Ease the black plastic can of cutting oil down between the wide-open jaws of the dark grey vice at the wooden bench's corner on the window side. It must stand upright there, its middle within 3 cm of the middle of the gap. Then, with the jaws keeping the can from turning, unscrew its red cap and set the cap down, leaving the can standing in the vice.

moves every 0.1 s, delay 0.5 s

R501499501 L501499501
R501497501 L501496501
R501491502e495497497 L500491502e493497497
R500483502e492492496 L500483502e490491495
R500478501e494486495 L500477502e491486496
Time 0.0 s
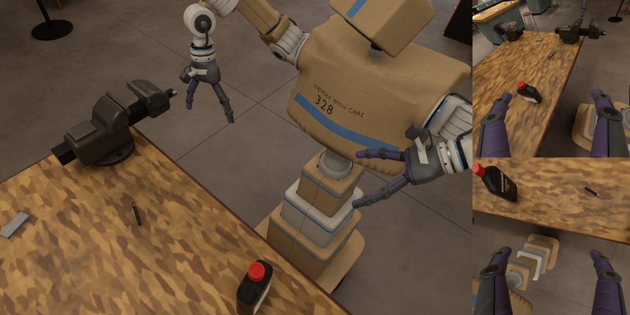C550 R486645411504597476419517556126t500426646i500574647e495583483 L571632346422561518531512594126t500575646i500426647e670616319

R501473501e497483494 L501472502e489482496
R501473501e497483494 L501473501e490482497
R501478501e496484495 L501478501e494483498
R501479501e497484496 L500479502e495483498
R500480501e498484496 L500480502e495483498
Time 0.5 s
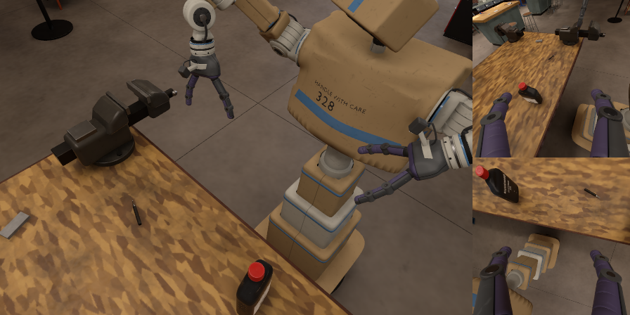C550 R486640411504597476419517556126t500426646i500574647e494581483 L571627346422561518531512594126t500575646i500426647e668615318

R500480502e499483497 L501480501e495484498
R501481502e499482498 L501480501e495485498
R501480501e499481498 L501480502e494484498
R501483501e498482499 L500483502e495485498
R501488501e497486499 L500488501e496490498
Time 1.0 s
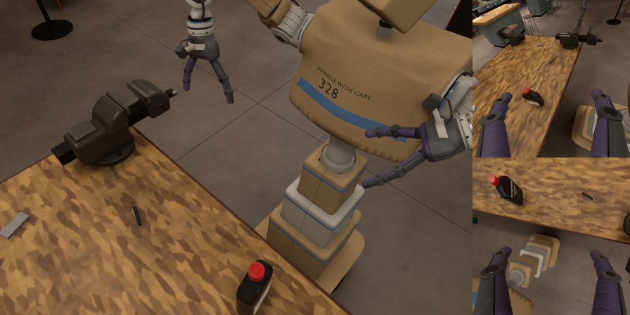C550 R486627411504597476419517556126t500426646i500574647e492571481 L571614346422561518531512594126t500575646i500426647e665604317

Le498498498
hold
hold
hold
L501498502
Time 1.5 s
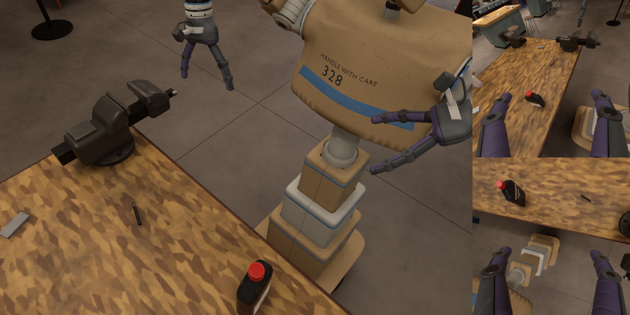C550 R486618411504597476419517556126t500426646i500574647e492561481 L571605346422561518531512594126t500575646i500426647e663596316

R502500499t500509500i500491500
R503504491498499501500t500512500i500488500e502499495
R505509481497497502500t500511500i500489500e503497491
R508515470496496503500t500508499i500490499e503498483
R510519461494495504500t500506500i500489500e500504476
R510522456493494504500t500506500i500489500
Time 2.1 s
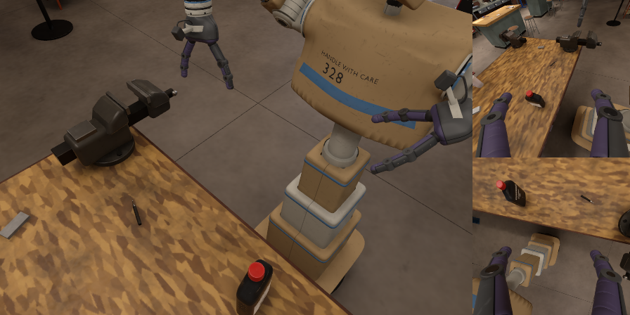C550 R486617411504597476419517556126t500426646i500574647e491560481 L571604346422561518531512594126t500575646i500426647e662595315

R511522455493494504500t500506500i500488500
R511523454493494504500t500507500i500496500
R511523454492494504500t500507500i500496500
R511523454492494505500t500508500i500498500
R512523456492493505500t500504500i500485499
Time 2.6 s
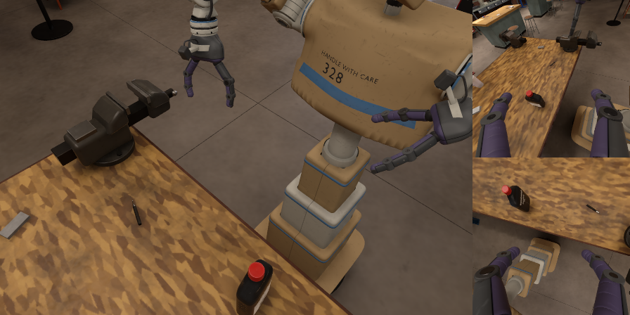C550 R489624398501596471415516550100t500441646i500557647e492560474 L571604346423561518531512594126t500575646i500426647e662595315

R513524457492493505500t500498500i500498500
R514525457492494505500t500501500
R515526457492493505500
R516527459491493505500
R517528460491493505500
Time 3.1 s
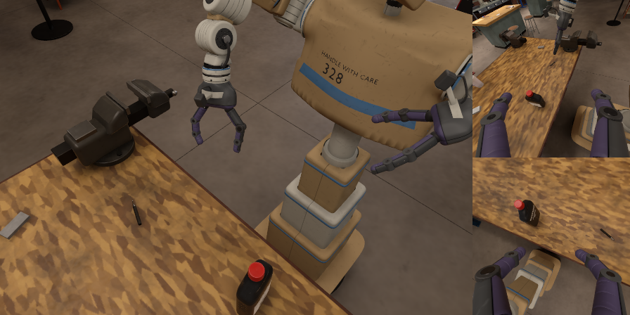C550 R495638371498592460409515538080t500451646i500547647e493567455 L571604346423561517531512594126t500575646i500426647e662595315

R519529460491492505500
R519529462491493506500
R520529464491493506500
R521528467491493505500
R518524472492493505500
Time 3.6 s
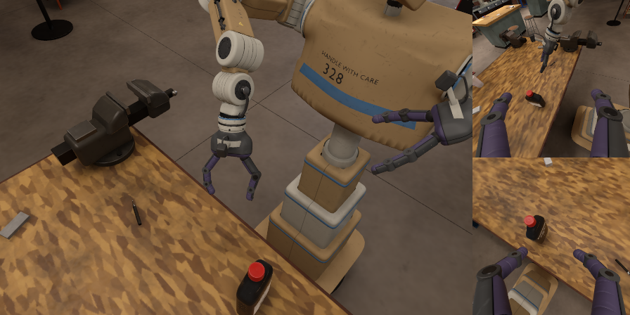C550 R503652347496586448403510524075t500453646i500545647e498578437 L571604345422561517531512594126t500575646i500426647e662595315

R513516481494495504500
R508509491496497502500
R503503498
hold
R500499502
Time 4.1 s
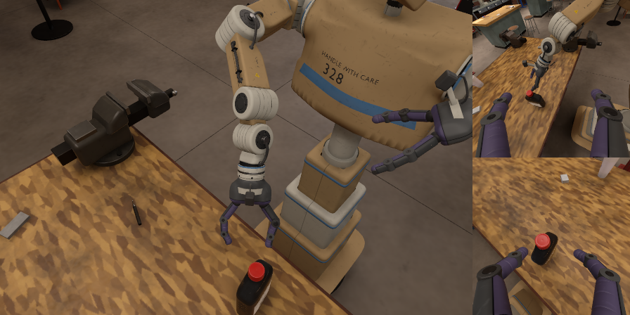C550 R513669325497577436400503509075t500453646i500545647e509595422 L571604345422561518531512594126t500575646i500426647e662595315

hold
R500501502t500509500i500495500
R500505500t500510500
R500511498499501500500t500504500
R500516497t500504500i500495500
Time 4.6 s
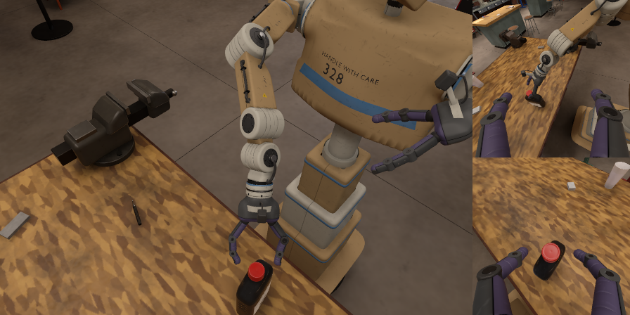C550 R517674319498573432400500503075t500453646i500545647e513601419 L571604346422561518531512594126t500575646i500426647e662595315

R500517497t500505500i500495500
R500513498t500505500i500495500
R500507500i500495500
Rt500503499i500496499
Rt500510498i500486497
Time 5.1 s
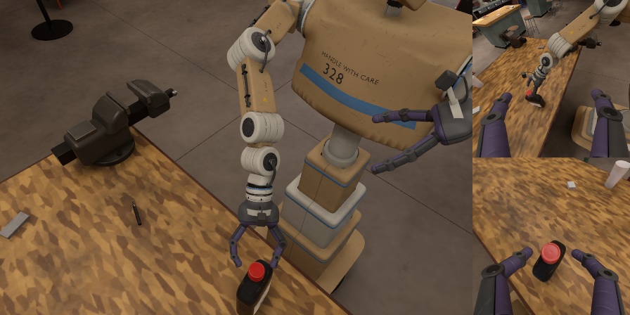C550 R517677317497573432400500504063t500462646i500541647e515604418 L571604345422561518531512594126t500575646i500426647e662595315

Rt500501500i500498500
Rt500504501i500496501
Rt500503501i500497501
hold
Rt500505500i500495500
